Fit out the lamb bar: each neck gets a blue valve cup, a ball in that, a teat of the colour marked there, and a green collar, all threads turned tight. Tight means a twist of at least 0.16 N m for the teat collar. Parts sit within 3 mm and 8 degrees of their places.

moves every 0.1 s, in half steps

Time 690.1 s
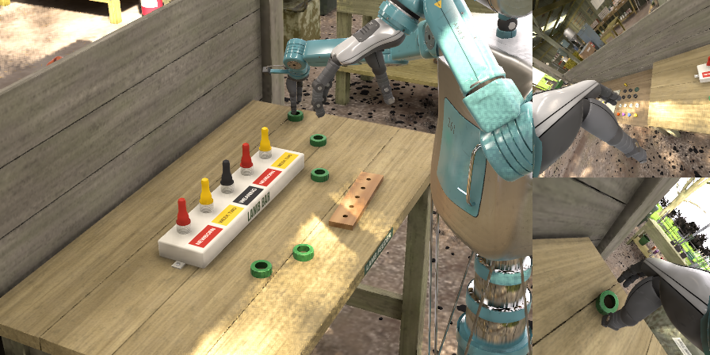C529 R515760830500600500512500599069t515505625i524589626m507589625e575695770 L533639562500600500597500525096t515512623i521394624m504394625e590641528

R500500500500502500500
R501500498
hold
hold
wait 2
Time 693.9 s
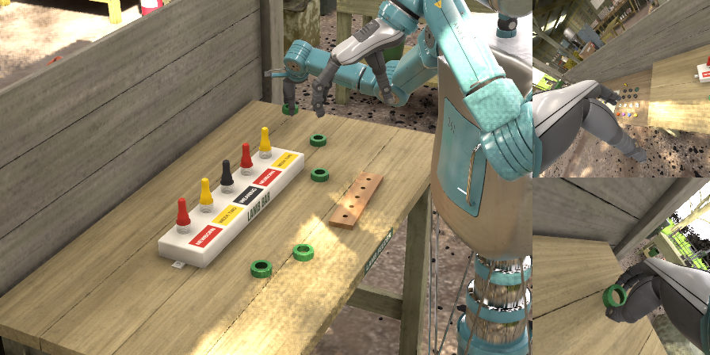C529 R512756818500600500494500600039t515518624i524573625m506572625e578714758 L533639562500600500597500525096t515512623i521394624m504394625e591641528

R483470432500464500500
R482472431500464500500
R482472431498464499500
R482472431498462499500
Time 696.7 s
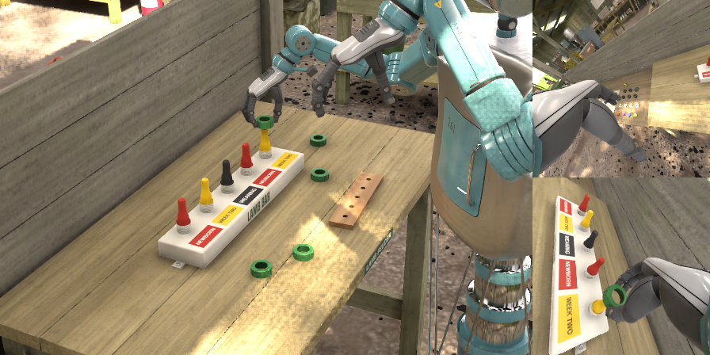C529 R494734748500600500405500469039t515518624i524573625m506572625e582710763 L533639562500600500597500525096t515512623i521394624m504394625e591641528

hold
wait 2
R497512501
R497528503
R497548503
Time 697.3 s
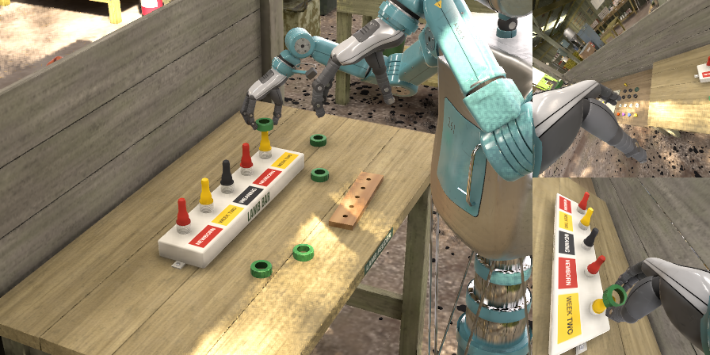C529 R493736749500600500405500470039t515518624i524573625m506572625e583711762 L533639562500600500597500525096t515512623i521394624m504394625e591641528

R499562502
R500564500
R500556500
R501538498
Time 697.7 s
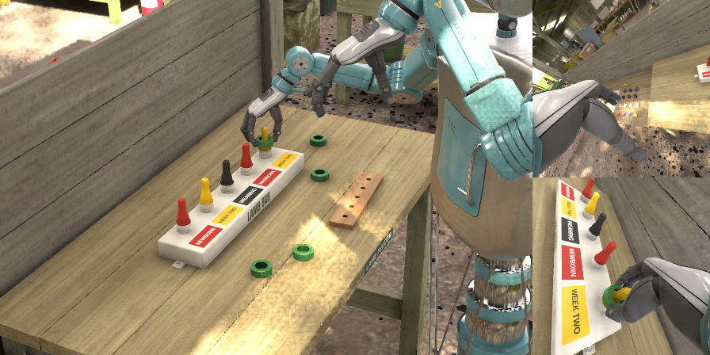C529 R493748749500600500405500470039t515518624i524573625m506572625e585715760 L533639562500600500597500525096t515512623i521394624m504394625e591641528

R500522500
hold
hold
R500504500i498494499m500495499
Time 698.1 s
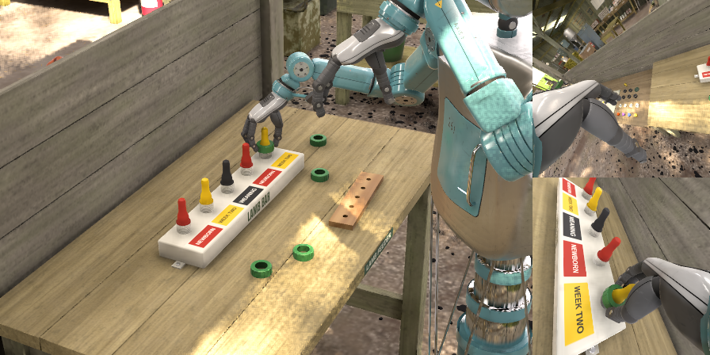C529 R493752749500600500405500470039t515518625i524572625m506571625e586716759 L533639562500600500597500525096t515512623i521394624m504394625e591641528

hold
R500504500500502500500
R501502498500512500500
R503502497500530500500
R503502497501564498500
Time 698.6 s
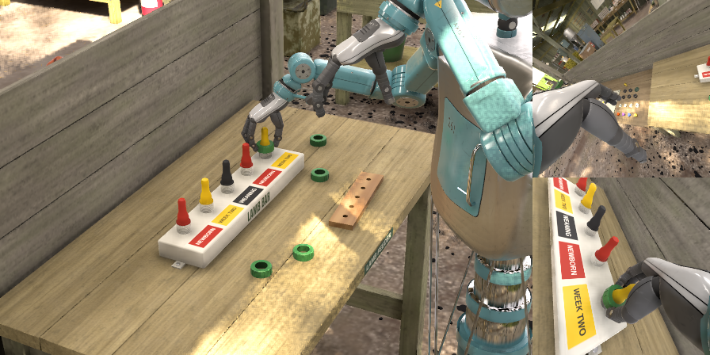C529 R493751749499600500402500479039t514518624i523573625m506572625e587717758 L533639562500600500597500525096t515512623i521394624m504394625e591641528

R503502497499594497500
R501502498500610500500e483554423
R501502498500614500500
R501502498500616500500
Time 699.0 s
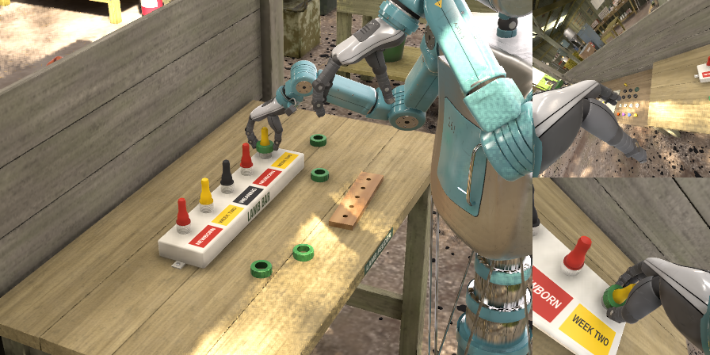C529 R494752749500600500414500551039t513518624i523573625m506572625e583727744 L533639562500600500597500525096t515512623i521394624m504394625e591641528

R501502498500614500500
R501502498500614500500t504514498
R499502497500614500500
R498500499500616500500e407478408
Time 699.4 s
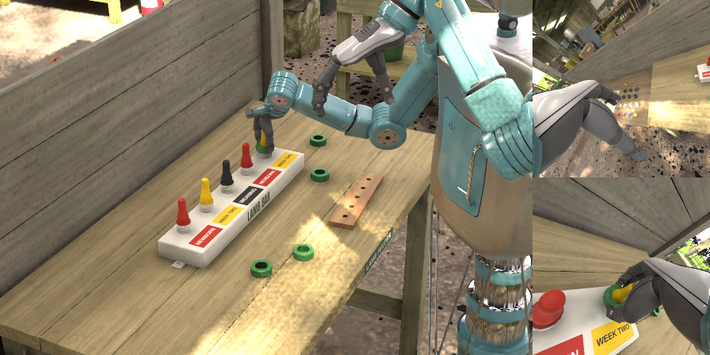C529 R494752749500600500470500596039t513518624i523573625m506572625e567729726 L533639562500600500597500525096t515512623i521394624m504394625e591641528

R498500499500616500500e402464399
R498500499500614500500e399442400
R498500499501606498500e405424418
R499500497501566498500
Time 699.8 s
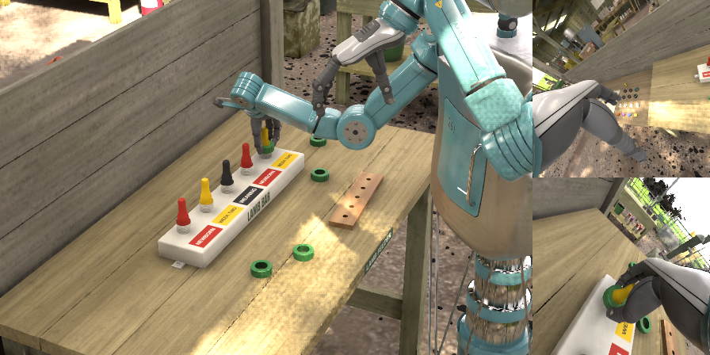C529 R494752749500600499558501581040t513518625i523573625m506572625e547718706 L533639562500600500597500525096t515512623i521394624m504394625e591641528

R499500497502526501500
R498500499
hold
R497500501500500500500t502510498i499495499m500495499
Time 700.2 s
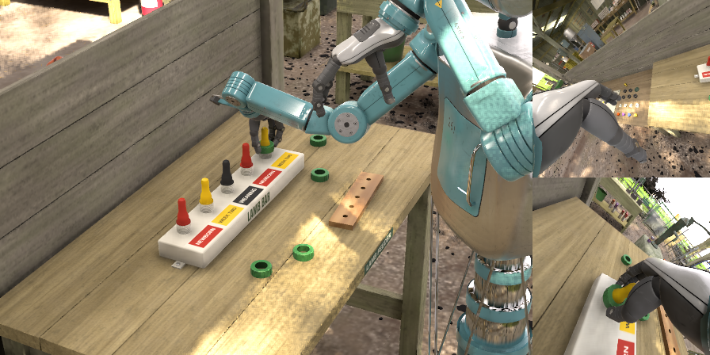C529 R494752748500600500567500574039t514519625i523574625m506573625e544716705 L533639562500600500597500525096t515512623i521394624m504394625e591641528

R497500501500494500500t501503500i500498500m500498500
R497500501500490500500t500499500i500501500m500501500
R498500499499482502500t500498500i500501500m500501500
R497500501499468502500t500498500i500502500m500502500
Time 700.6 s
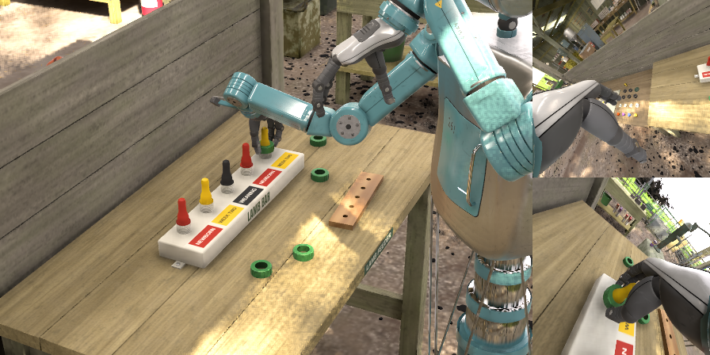C529 R494752748500600500561500579043t514517625i523576626m506574626e546717704 L533639562500600500597500525096t515512623i521394624m504394625e591641528

R499500502500438500500t500497500i500502500m500502500
R499500502500406500500t500495500i500505500m500506500
R500500500500390500500t500497500i500504500m501506500
R501500498500388500500t501498500m501504500
